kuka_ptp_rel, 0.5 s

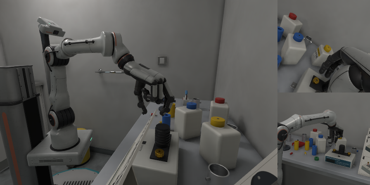R joints 38 -1 91 0 57 -38, 566 -317 1030, 10 -5 -99, 93 -36 11, 51, tips 21 30 176, 34 103 178, 9 102 177, -14 57 93, -30 54 83. Torso joints 293. Base. Camera 488 -845 1224, 4 97 -23, 100 -4 0

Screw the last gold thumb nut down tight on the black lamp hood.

PTP_REL {A1 0.29, A2 -13.62, A3 8.77, A4 -3.94, A5 -1.18, A6 16.95}
GRIP(49.9)
SET_little({little_x -0.3, little_y 1.1, little_z 1.9})
